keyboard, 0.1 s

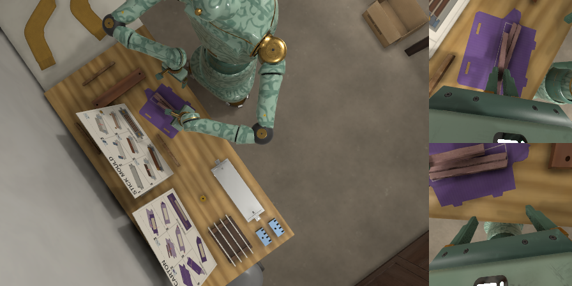R -178 1465 383, -14 98 -16, -78 -1 62, 104. L -170 1462 212, -42 86 29, 58 1 82, 12. Base. Camera 1528, 1 100 5, 100 -1 0

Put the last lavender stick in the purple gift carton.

L> a1 x12
